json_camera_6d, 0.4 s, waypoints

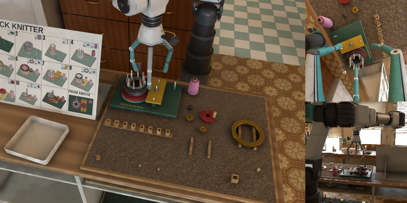R -9 -93 968, -3 69 72, -89 32 -34, 104, tips 0 -59 199, 51 29 199, -51 29 200. Base. Camera 1583, 4 -69 -72
{"arm": {"position": [-0.009, -0.093, 0.968], "rotation": [0.462, 0.650, -0.603, -0.886, 0.317, -0.337], "gripper": 0.104, "thumb": [0.000, -0.059, 0.199], "index": [0.051, 0.029, 0.199], "middle": [-0.051, 0.029, 0.200]}, "base": [0.000, 0.000, 0.000]}

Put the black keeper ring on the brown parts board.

{"arm": {"position": [-0.060, -0.095, 1.011], "rotation": [0.623, 0.583, -0.522, -0.781, 0.433, -0.449], "gripper": 0.105, "thumb": [0.000, -0.059, 0.199], "index": [0.051, 0.029, 0.199], "middle": [-0.051, 0.029, 0.200]}, "base": [0.000, 0.000, 0.000]}
